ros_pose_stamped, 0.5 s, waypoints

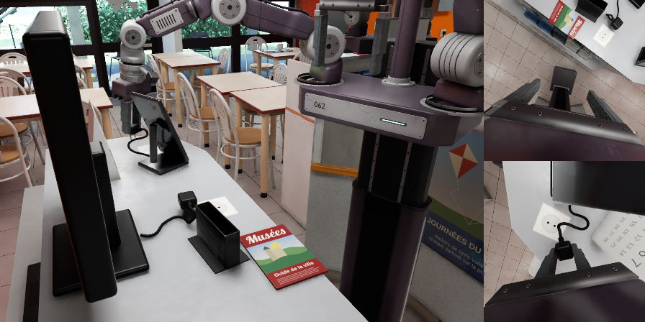R 503 -525 73, 6 -17 -98, 93 36 0, 35. L 340 52 301, 0 0 -100, 0 -100 0, 110. Camera 1001 427 434, -64 -64 -42, -71 71 -1
right_pose: {position: {x: 0.5035, y: -0.5247, z: 0.0726}, orientation: {x: 0.564, y: 0.820, z: -0.053, w: 0.075}}
right_gripper: {position: 0.0350}
left_pose: {position: {x: 0.3405, y: 0.0522, z: 0.3011}, orientation: {x: -1.000, y: 0.000, z: 0.001, w: 0.001}}
left_gripper: {position: 0.1100}

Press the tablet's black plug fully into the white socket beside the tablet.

right_pose: {position: {x: 0.4729, y: -0.4910, z: 0.0745}, orientation: {x: 0.778, y: 0.620, z: -0.079, w: 0.062}}
right_gripper: {position: 0.0001}
left_pose: {position: {x: 0.3409, y: 0.0519, z: 0.3009}, orientation: {x: -1.000, y: 0.000, z: 0.000, w: 0.000}}
